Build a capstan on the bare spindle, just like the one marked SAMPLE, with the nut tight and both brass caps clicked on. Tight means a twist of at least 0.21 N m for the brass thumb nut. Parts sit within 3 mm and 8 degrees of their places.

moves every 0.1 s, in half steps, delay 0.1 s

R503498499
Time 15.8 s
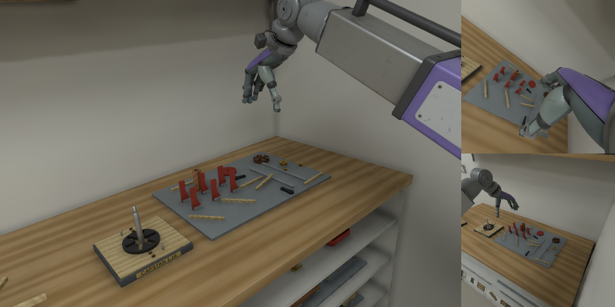C522 R521546447500600500444500583093t515490622i521603619m504605623r487605619l472601598e552506407

R503494499
R503482499e500484500
R503466499e500468500
R503450499e500452500
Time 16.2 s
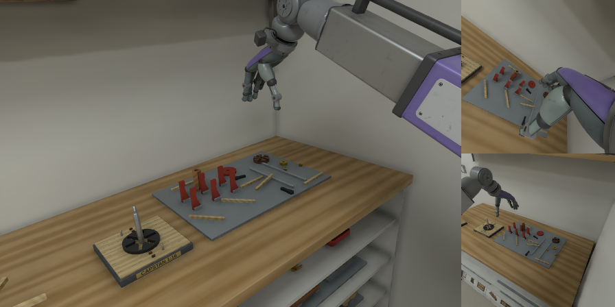C522 R521544447500600500444500583093t515490622i521603619m504605623r487605619l472601598e552505407

R503442499e499444502
R502440501e499442502
R502444501e499446502
R503448499e500450500
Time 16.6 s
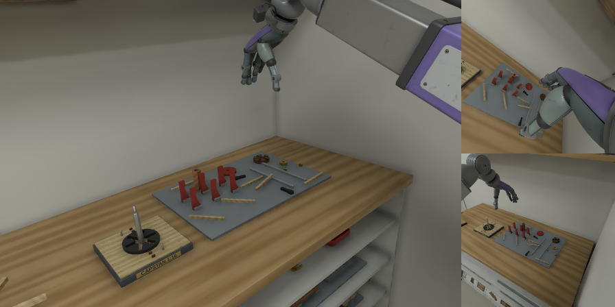C522 R521533447500600500444500583093t515490622i521603619m504605623r487605619l472601598e552495407

R503452499e502454501
R503456499e500458500
R503460499e500462500
R503464499e501464498
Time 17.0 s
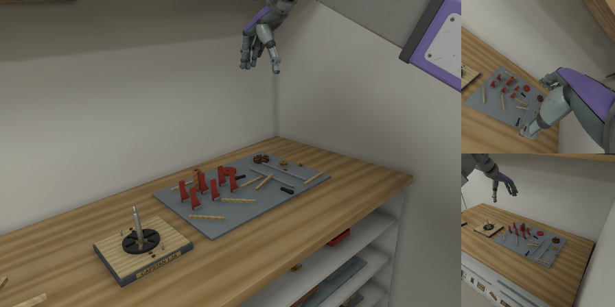C522 R521524447500600500444500583093t515490622i521603619m504605623r487605619l472601598e552485408

R503472499e500472500
hold
hold
hold
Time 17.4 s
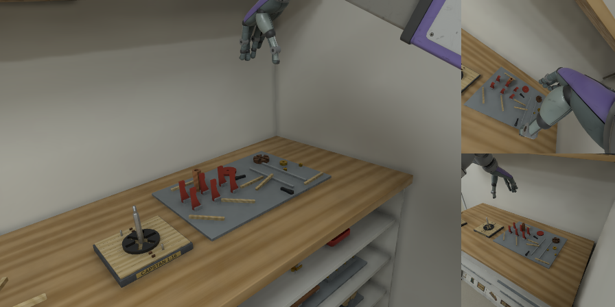C522 R521520447500600500444500583093t515490622i521603619m504605623r487605619l472601598e552480407

hold
hold
hold
B501504500
B504512501
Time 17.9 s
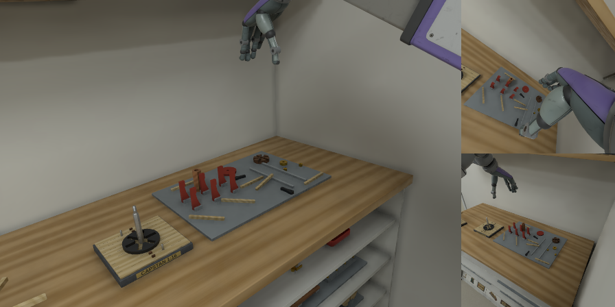C522 R521520447500600500444500583093t515490622i521603619m504605623r487605619l472601598e552480407

B508523503
B512534504
B515544505
B518552506
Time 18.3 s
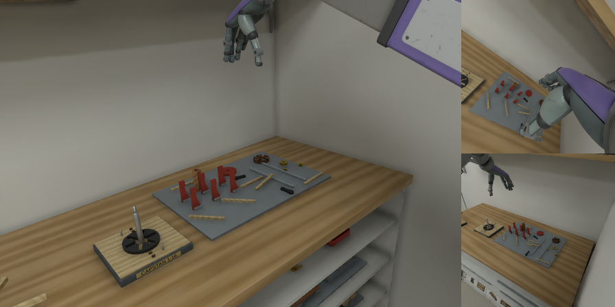C522 R508520443500600500444500583093t515490622i521603619m504605623r487605619l472601598e542480404

B520558506
B521562507
B521562507
B521563507
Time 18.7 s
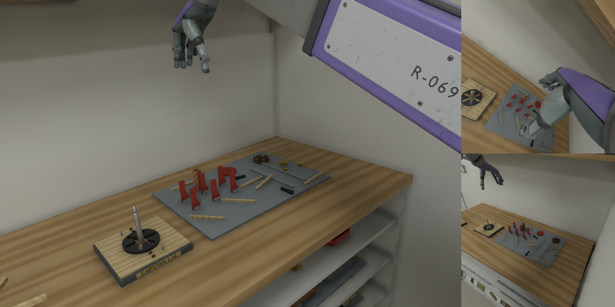C522 R479520434500600500442500581093t515490622i521603619m504605623r487605619l472601598e516480396

B520560507
B519555506
B516547505
B513539504
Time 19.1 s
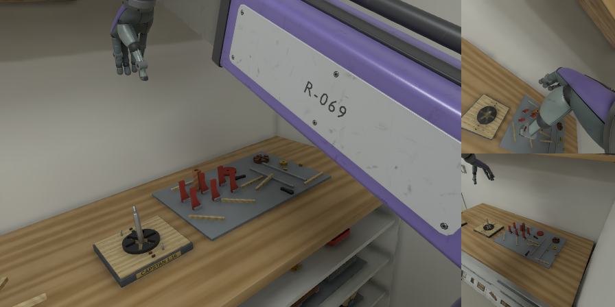C522 R451520424500600500440500580093t515490622i521603619m504605623r487605619l472601598e488480387

B510529503
B507518502
hold
hold
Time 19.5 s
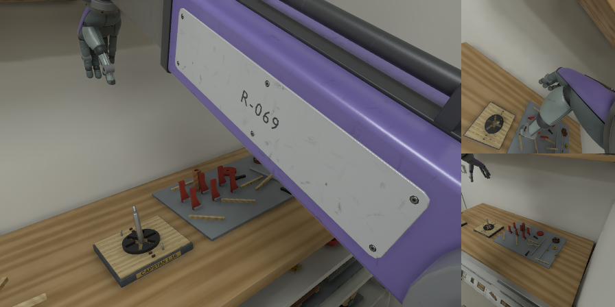C522 R439520420500600500440500580093t515490622i521603619m504605623r487605619l472601598e474480382

hold
hold
hold
hold
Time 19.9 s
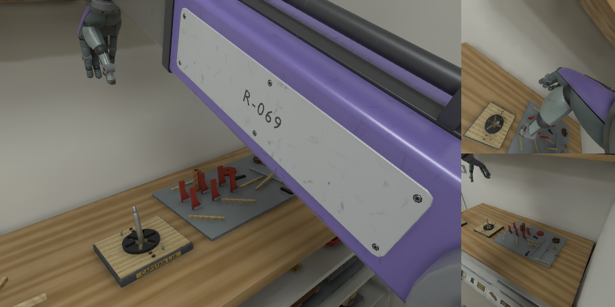C522 R440520420500600500440500580093t515490622i521603619m504605623r487605619l472601598e473480382

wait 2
Rr500498501
Ri501500500m501500500r500479503l500492504
Ri502500500m502500500r500454495l502470507
Ri502500500r503437471l507443492
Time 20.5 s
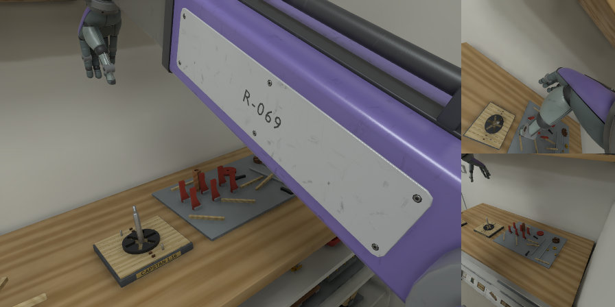C522 R440520420500600500440500580093t515490622i522603619m505605623r487592623l472596601e473480382

Rr504452462l509443472
Rr503477470l509466471
Rr501492482l504488478
Rl502497491
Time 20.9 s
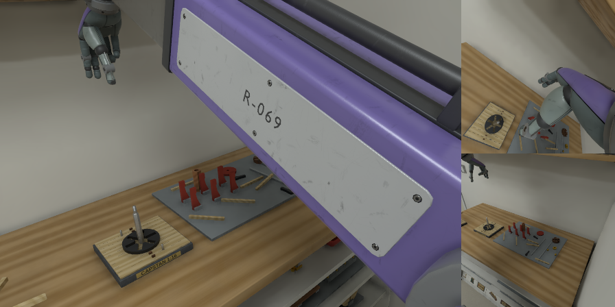C522 R440520420500600500440500580093t515490622i523603619m506605623r491534586l481534578e473480382

R504502502t500502500i500498501m500498500r500498494l501499495
R508514512500504500500t500506500i500495502m500494500
R513532528500510500500t500509500i500493502m500491500
R522556552500520500500t500510500i500491502m500490500
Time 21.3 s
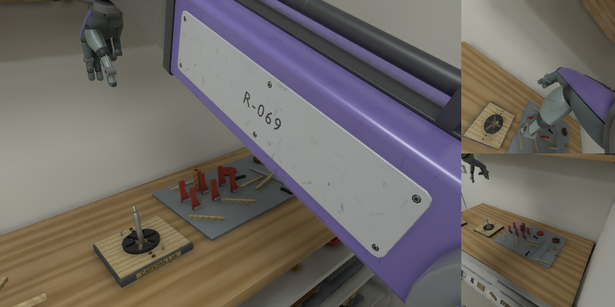C522 R440522422500600500441500581091t515494622i523600620m506601623r491532579l481533571e474481382

R531578572500526500500t500510500i500490502m500490500
R536590585500530500500t500511500m500489500
R539596586502532501500t500511500i500492501m500489500
R539598586502532501500t500509500i500491501m501489500
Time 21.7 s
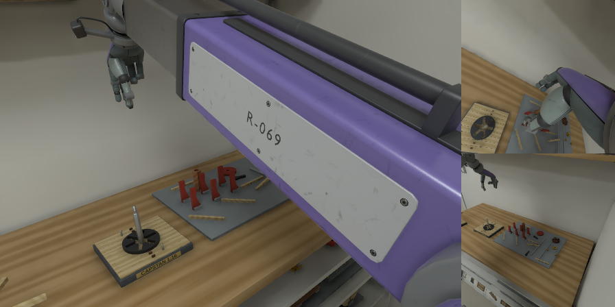C522 R446538436500600499456501590066t515507622i523589623m506588623r491532579l481533571e475493391

R540596585502532501500t500506500i500490500m501495500
R542596585503532499500t500505500i500496500m500495500
R545596585503532499500t500505500i500498500m500496500
R547598584503532499500t500499500i500496500
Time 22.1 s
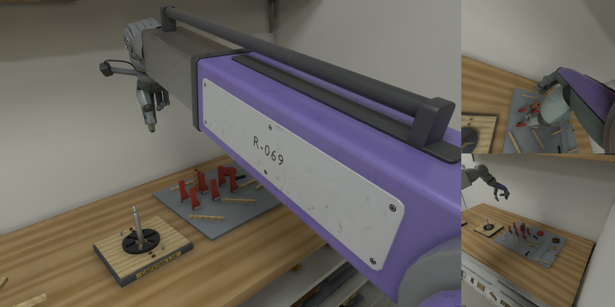C522 R453557453500600499477501597048t515516622i523580623m506579623r491532579l481533571e476509404

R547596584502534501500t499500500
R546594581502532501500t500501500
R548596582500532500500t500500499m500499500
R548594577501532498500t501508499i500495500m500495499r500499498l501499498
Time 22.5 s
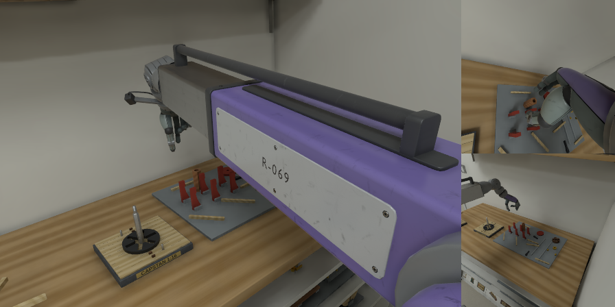C522 R461574468500600499496501600045t515517622i523576623m507576623r491532579l481533571e478526418

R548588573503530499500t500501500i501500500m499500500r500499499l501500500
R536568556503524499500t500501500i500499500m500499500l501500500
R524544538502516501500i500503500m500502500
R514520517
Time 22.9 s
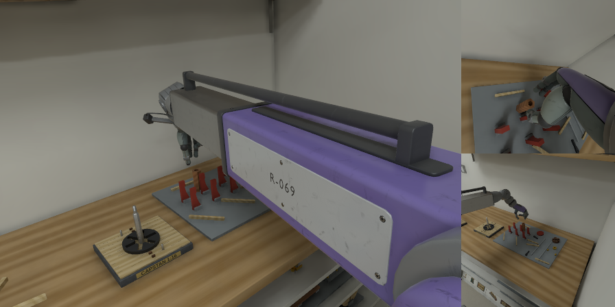C522 R470593483500600500517501599040t515519622i524574623m506575623r491531578l482532570e480541431

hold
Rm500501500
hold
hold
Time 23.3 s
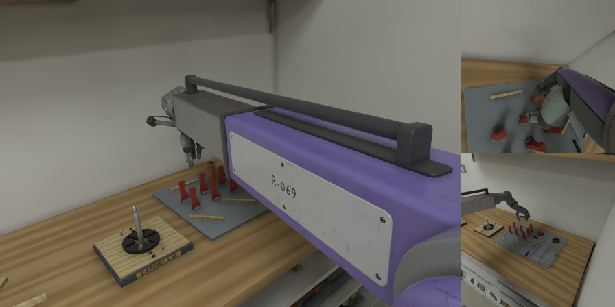C522 R471595484500600500519500598042t515519622i524576623m506576623r491531578l482532570e480543433

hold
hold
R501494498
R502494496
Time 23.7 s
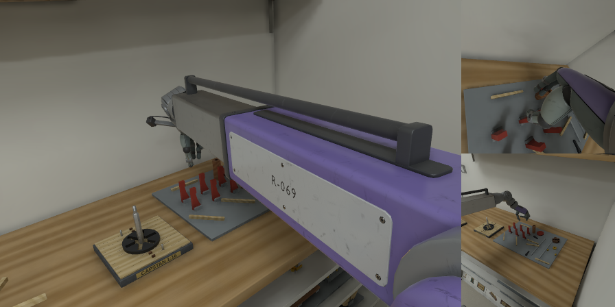C522 R471595484500600500519500598042t515519622i524576623m506576623r491531578l482532570e480543433

hold
hold
hold
R512500508501506503500
R521504521501514507500
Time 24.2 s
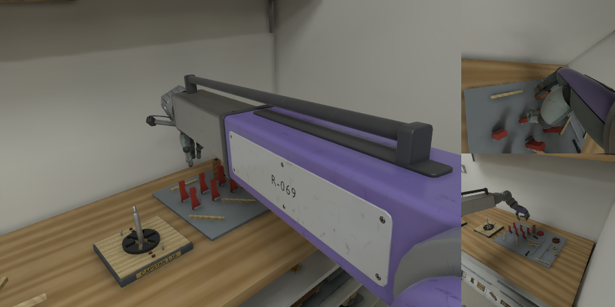C522 R471594484500600500519500598042t515519622i524576623m506576623r491531578l482532570e480543433

R541510541503524512500
R555514556505534518500
R566518563509538519500
R564518562510538520500
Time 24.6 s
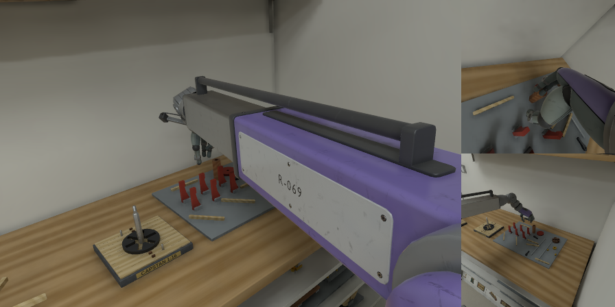C522 R479597493490599503536501593042t515519622i524576623m506576623r491531578l482532570e485545439

R552514546509530515500
R533510528507520510500
R515504511
hold
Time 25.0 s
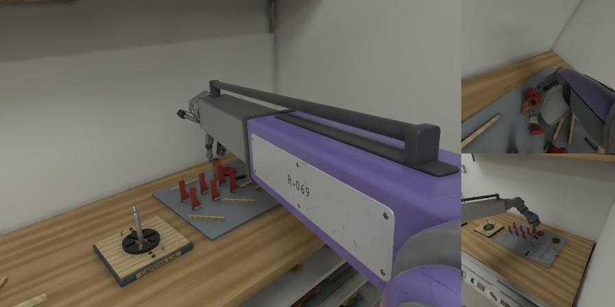C522 R487600501483598510552500585042t515519622i524576623m506576623r491531578l482532570e493549447

hold
R501498498
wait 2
R501508498500504500500
R501520498500508500500
R501528498
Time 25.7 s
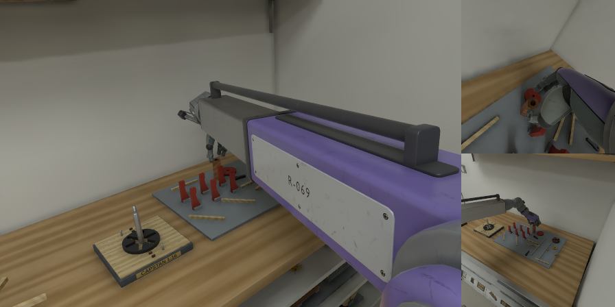C522 R488601502483598511554500584042t515519622i524576623m506576623r491531578l482532570e493550447

R501526498
R501516498
R501506498
hold
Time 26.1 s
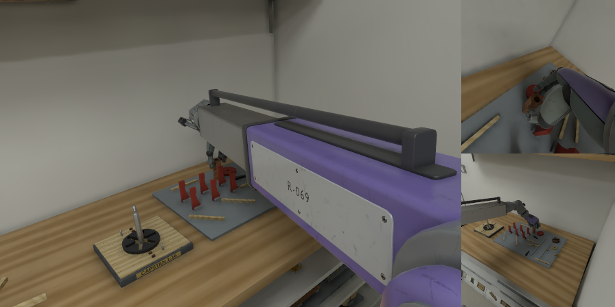C522 R488606502483598512556500583042t515519622i524576623m506576623r491531578l482532570e492555447

Rt500501500i500498500m500499500
Rt500504500i500495500m500496500
Ri500495500
Rt499504500i500494500m500496500
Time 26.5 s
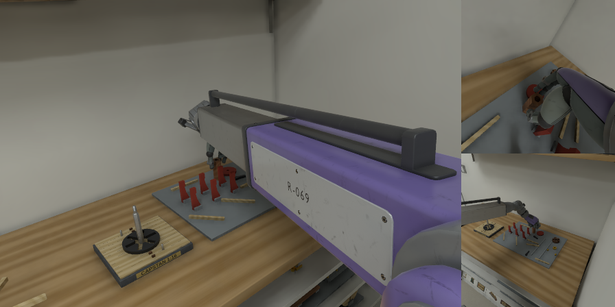C522 R488606502483598512556500583039t516521622i524574623m506575623r491531578l482532570e492555447

Rt499503500i500494500m500496500
Rt500503500i500494500m500496500
Rt500503500i500494499m500496500
Rt500504500i500494499m500496500
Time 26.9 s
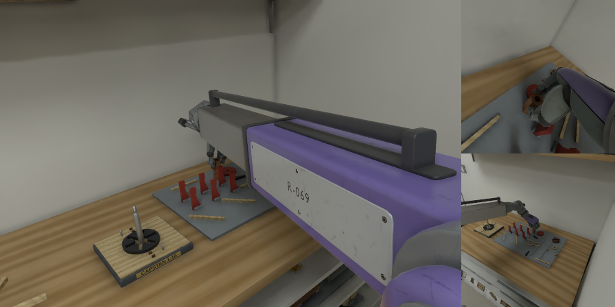C522 R488606502483598512556500583028t515525622i524567623m506569623r491531578l482532570e492555447

Rt500501500i500498500m500496500
Rt500499500i500501500m500496500
Rm500496500
Rt500502500i500499500m500501500
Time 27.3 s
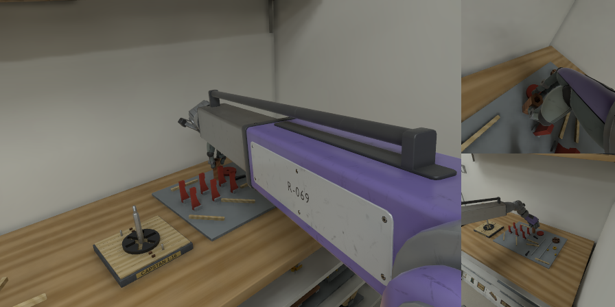C522 R488606502483598512556500583024t515526622i524564623m506565623r491531578l482532570e492555447

Rt501514496i499493499m500496498r500500498l501500499
Rt502520494i499490498m500493497r501499496l502499496
R501494498t502515495i499492498
R501484498t502517495i498490498m499491497r500499496l502499496
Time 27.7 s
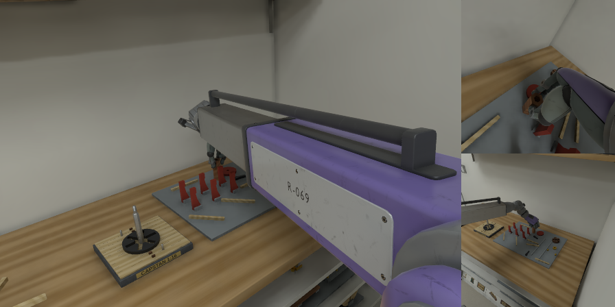C522 R488606502483598512556500583021t514528621i524564623m506564623r491531577l482532569e492555447

R501472498t503519494i498489497m499490496r500499496l501499496
R501466498i498488497r500499496l501499496
R503468499t503520493i498486496r500499496l501500496
R503478499r500499496l501500496
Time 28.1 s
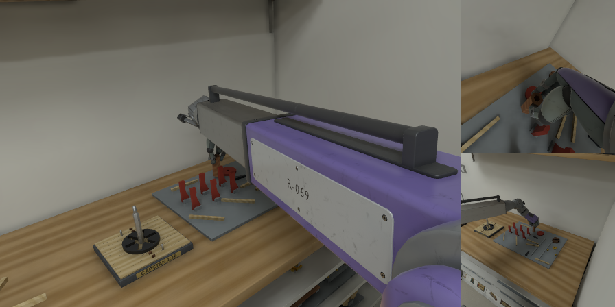C522 R488602502483598512556500583019t514529621i524563623m506561622r492529572l483530563e492552447

Rr500499496
Rm500493498r500499496l500500498
Rt504521492r500500496l500501498
hold
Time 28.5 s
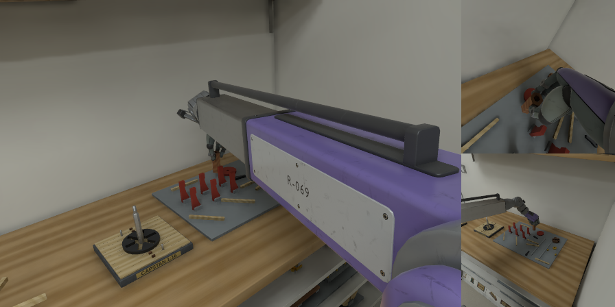C522 R488600502483598512556500583018t514529621i524563623m506561621r492528568l484530559e492549447

R495490491
R487480481500496500500t504521492i497485496m500492496r500500497
R473462459500492500500
R458442434500488500500
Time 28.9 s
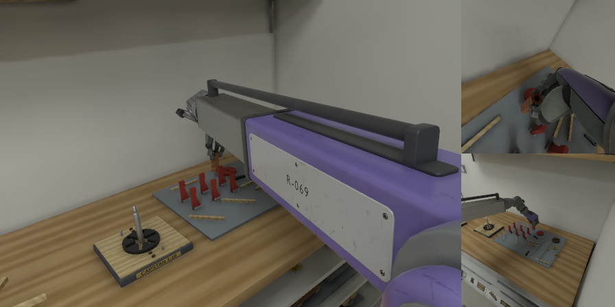C522 R486598501483598511555500583018t515529621i525563623m506561622r492529565l483531557e491548446

R447432414499484497500
R438436401499480497500t503524490i497484495m500491496
R437452394498478499500t504527489i497482495m500490496
R436466387498478499500t504528488
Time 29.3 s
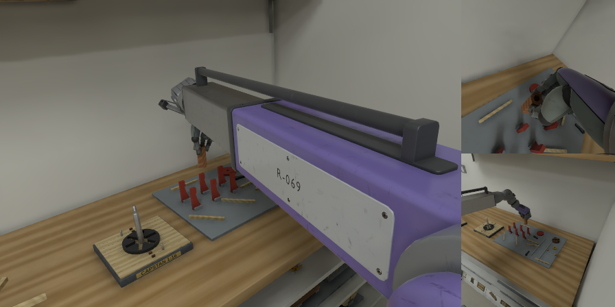C522 R477587485483598510546499589018t515529621i524563623m506561622r492528564l483531557e485538431

R436474385498478499500i496482494
R436476380498476499500i496483495
R439476379500476500500
R442478378498476499500
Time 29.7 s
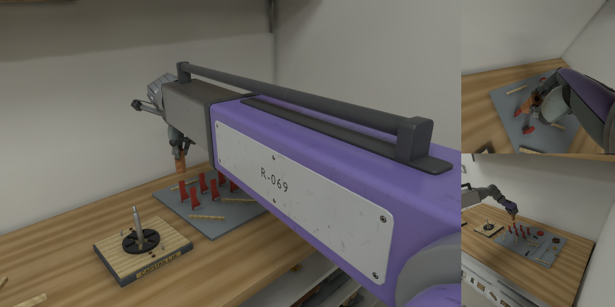C522 R465582466483598507534499594018t514529621i525562623m507561622r492528564l483531557e479533410

R444478377498476499500
R446476378498476499500t507528488m499489495
R448478375498476499500
R451482376498476499500
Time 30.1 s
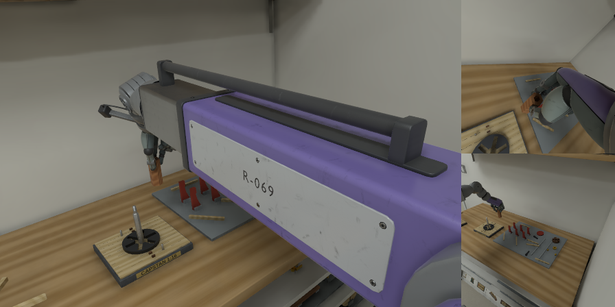C522 R452577438483598504517499599017t513529621i525562623m507561622r492528564l483531557e474530388

R460494396498480499500
R473506424497486501500
R486512458497492501500
R495508482
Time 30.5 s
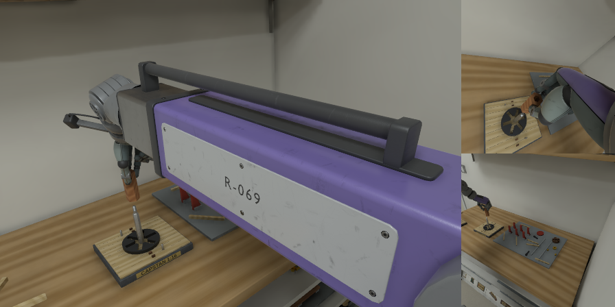C522 R444575418483599502504499600017t514529622i525562623m506560622r492528564l483531557e472529370

hold
hold
hold
hold
Rt507529487i496482494m499491496
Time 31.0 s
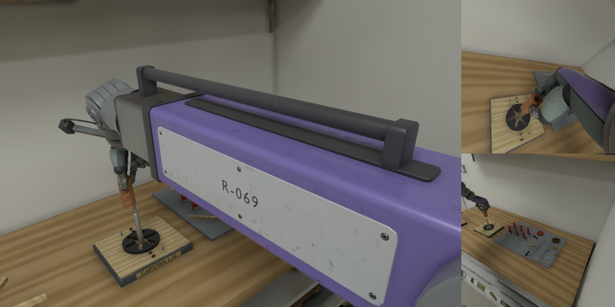C522 R443577415483599500502500600017t514529622i525562623m506560622r492528564l483531557e471529369

hold
R504498502
hold
Rt504527488i496479493
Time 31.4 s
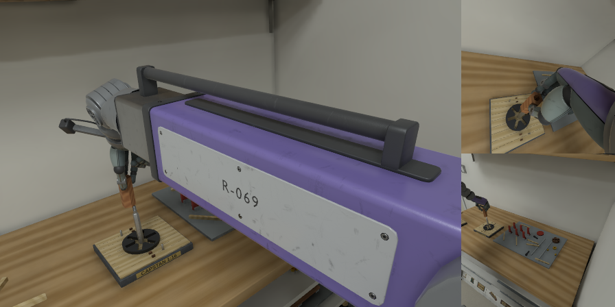C522 R443577416483599500502500600017t516530621i525564623m506560622r492528564l483531557e472529369

hold
hold
R509508500503496499500
R515516500505494498500
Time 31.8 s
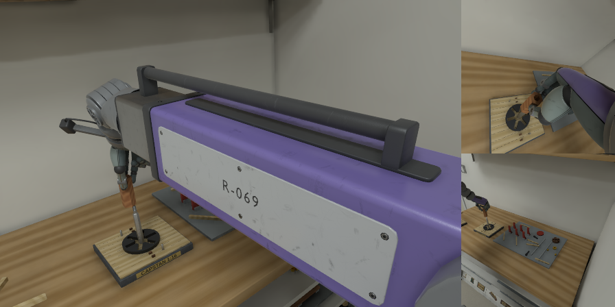C522 R443577416483599501502500600017t516530621i525564623m506560622r492528564l483531557e472529369

R514526502505496498500
R508530502
R504534502t503527488m500494497
R502518501
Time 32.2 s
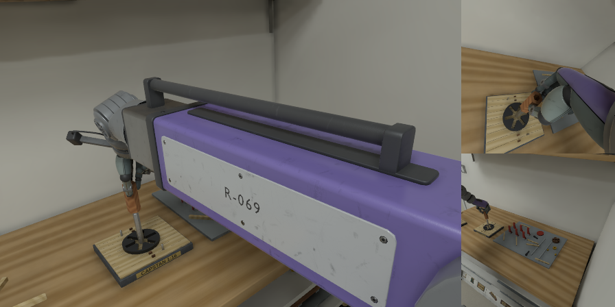C522 R445582416484599503499497600016t516530621i525564623m505559621r492528564l483531557e474534368

R503506499
hold
hold
hold
R502512501
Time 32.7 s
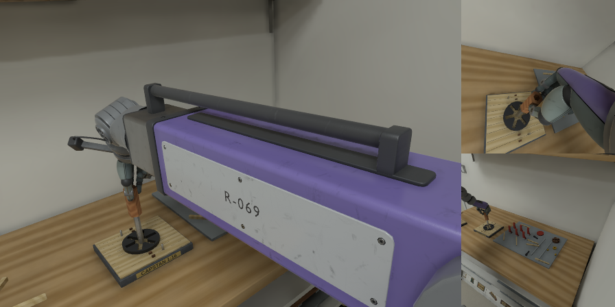C522 R445584416484599503499497600016t516530621i525564623m505559621r492528564l483531557e474536368

R502526501
R502544501
R502556501t503527489i496478493m500494498
R502562501
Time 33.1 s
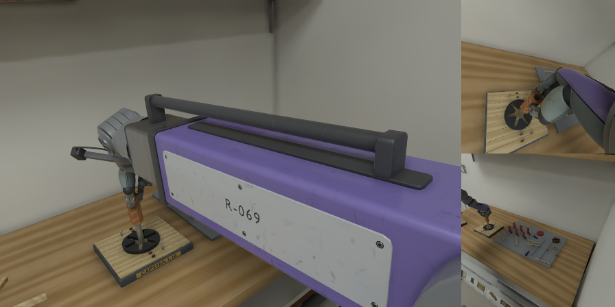C522 R445590416484599503499497600016t516530621i525564623m505559621r492528564l483531557e474540368

R500560500
R500548500
R503536499t503521492i496484495m500495498
R502522501t501507498i498495499m500498499r500500499
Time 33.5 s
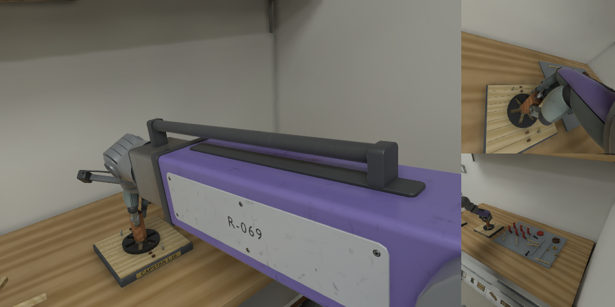C522 R445601416484599503499497600016t514530621i526563623m505560622r492528564l483531557e473549368

Rt501500500i500501500m500501500r500499500
Rt501499500r499500500
Ri500501500m500501500r500500499
Rt500500499i500501500m500501500r500500499
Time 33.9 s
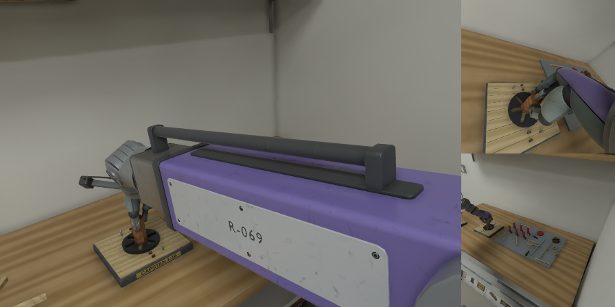C522 R445603416484599503499497600020t514528621i526565623m505561622r492528565l483531557e473552368

Rt500498500i500503500m500503500
Rt501494500i500506500m500509500r500500503l500500503
Rt501492501i499508500m501512501r499501506l499500505
Rt501495501m501509501r499500506l499501510
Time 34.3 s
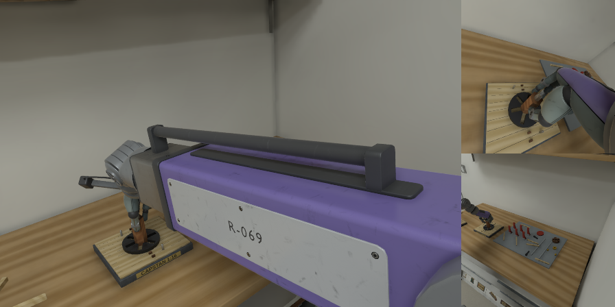C522 R445603416484599503499497600030t515524621i526570623m505567622r492528567l483531558e473552368

Ri499503500r499503506l500500505
Ri499501500r500502506l500501503
R501492498t500501500r500502505l500500505
R501486498l500501506
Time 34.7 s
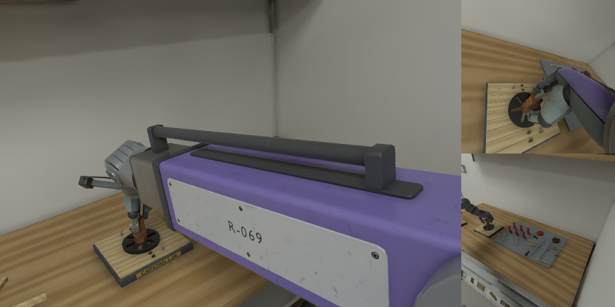C522 R445603416484599503499497600039t515520622i524574623m506574623r492530575l482532565e473552368

R503480499
R503480499
R502484501
hold
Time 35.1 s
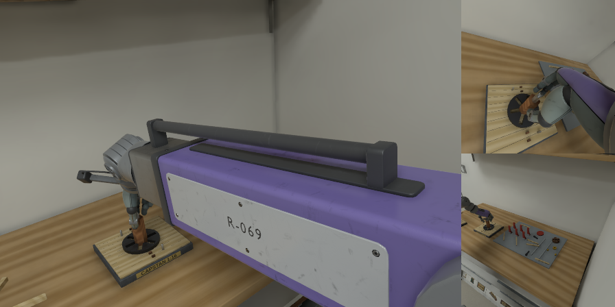C522 R445600416484599503499497600038t515521622i524574623m506574623r492531578l482532570e473549368

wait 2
Rt500499500i500501500
Rt500494501i499508500m499493497
Rt500483502i496518499m499483492
Rt500476501i494524497m499470476
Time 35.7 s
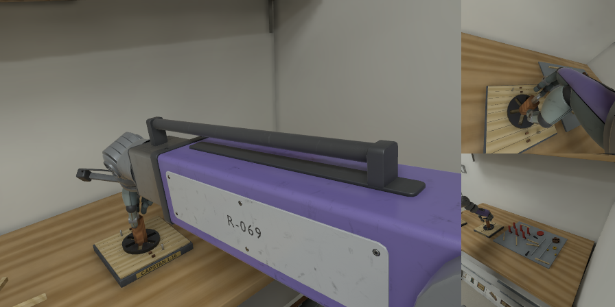C522 R445599416484599503499497600042t515517623i523579623m506570621r492531578l482532570e473549368

Rt500477499i495521496m500471470
Rt500485498i495512496m501484480
Rt500492498i497505498m501494491
Rt500497499m501497493
